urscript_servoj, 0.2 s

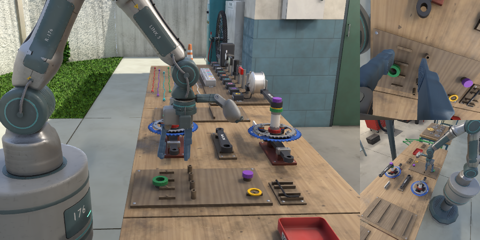R joints -21 20 125 1 36 92, 429 153 65, -1 1 -100, 95 30 0, 57. Torso joints 159. Base. Camera 680 -838 513, -24 92 -32, 97 26 0
servoj([-0.3597, 0.3427, 2.1739, 0.0215, 0.6248, 1.6086])
rq_move(92)
set_torso([0.159])
set_base([0.000, 0.000, 0.0000])

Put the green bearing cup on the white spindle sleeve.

servoj([-0.2620, 0.3210, 2.2613, 0.0061, 0.5612, 1.5231])
set_base([0.000, 0.000, -0.0001])
